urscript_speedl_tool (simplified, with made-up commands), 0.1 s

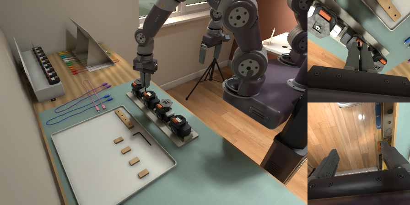R 283 437 920, 0 100 0, -83 0 -56, 94. L -36 485 754, -1 100 0, -91 -1 41, 9. Base. Camera 657, 0 62 79, 100 0 0

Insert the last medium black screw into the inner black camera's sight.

right: speedl(in_tool([0.000, 0.000, 0.000, 0.00, 0.00, 0.00]), a=5)
right: rq_move(0)
left: speedl(in_tool([-0.121, -0.025, 0.019, 0.00, 0.00, 0.00]), a=5)
left: rq_move(255)
set_base([0.000, 0.000, 0.00])
